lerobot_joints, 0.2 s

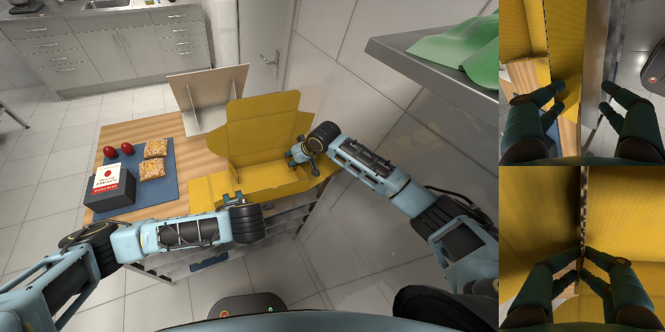R joints 39 43 -48 93 45 -70 -68, 572 -226 954, 41 10 -91, -25 97 -1, 0, tips 18 -6 131, 19 6 131, -19 1 129, -19 -12 126. L joints 43 16 -83 115 14 -107 97, 381 7 962, 51 12 -85, -83 -19 -52, 50, tips 18 35 131, 19 -31 130, -19 -35 131, -19 35 131. Torso joints 818. Base. Head -6 52. Camera 126 -8 1512, 61 -7 -79, -11 -99 0
{"right_j1.pos": 38.8, "right_j2.pos": 42.7, "right_j3.pos": -47.9, "right_j4.pos": 93.5, "right_j5.pos": 45.1, "right_j6.pos": -70.5, "right_j7.pos": -67.6, "right_grip.pos": 0, "right_thumb_x.pos": 18.1, "right_thumb_y.pos": -6.2, "right_thumb_z.pos": 130.6, "right_index_x.pos": 18.6, "right_index_y.pos": 6.3, "right_index_z.pos": 130.7, "right_middle_x.pos": -18.6, "right_middle_y.pos": 0.7, "right_middle_z.pos": 129.0, "right_ring_x.pos": -18.6, "right_ring_y.pos": -12.5, "right_ring_z.pos": 125.6, "left_j1.pos": 43.0, "left_j2.pos": 15.7, "left_j3.pos": -82.9, "left_j4.pos": 115.0, "left_j5.pos": 13.9, "left_j6.pos": -107.3, "left_j7.pos": 96.6, "left_grip.pos": 44, "left_thumb_x.pos": 18.5, "left_thumb_y.pos": 34.9, "left_thumb_z.pos": 130.9, "left_index_x.pos": 18.6, "left_index_y.pos": -31.0, "left_index_z.pos": 130.4, "left_middle_x.pos": -18.6, "left_middle_y.pos": -34.9, "left_middle_z.pos": 130.7, "left_ring_x.pos": -18.6, "left_ring_y.pos": 34.8, "left_ring_z.pos": 131.0, "t1.pos": 818.2, "forward.pos": 0.0, "left.pos": 0.0, "turn_left.pos": 0.0, "pan.pos": -6.1, "tilt.pos": 52.0}

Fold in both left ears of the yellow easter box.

{"right_j1.pos": 38.5, "right_j2.pos": 42.6, "right_j3.pos": -48.2, "right_j4.pos": 93.1, "right_j5.pos": 44.9, "right_j6.pos": -69.9, "right_j7.pos": -67.9, "right_grip.pos": 0, "right_thumb_x.pos": 17.8, "right_thumb_y.pos": 14.9, "right_thumb_z.pos": 118.8, "right_index_x.pos": 18.6, "right_index_y.pos": -29.2, "right_index_z.pos": 103.6, "right_middle_x.pos": -18.6, "right_middle_y.pos": -14.4, "right_middle_z.pos": 119.3, "right_ring_x.pos": -18.6, "right_ring_y.pos": 10.4, "right_ring_z.pos": 109.5, "left_j1.pos": 43.5, "left_j2.pos": 12.1, "left_j3.pos": -81.1, "left_j4.pos": 111.1, "left_j5.pos": 15.8, "left_j6.pos": -107.0, "left_j7.pos": 95.3, "left_grip.pos": 51, "left_thumb_x.pos": 18.5, "left_thumb_y.pos": 34.5, "left_thumb_z.pos": 130.9, "left_index_x.pos": 18.6, "left_index_y.pos": -38.6, "left_index_z.pos": 131.4, "left_middle_x.pos": -18.6, "left_middle_y.pos": -34.6, "left_middle_z.pos": 130.8, "left_ring_x.pos": -18.6, "left_ring_y.pos": 34.5, "left_ring_z.pos": 131.0, "t1.pos": 817.8, "forward.pos": 0.0, "left.pos": 0.0, "turn_left.pos": 0.0, "pan.pos": -6.1, "tilt.pos": 51.9}
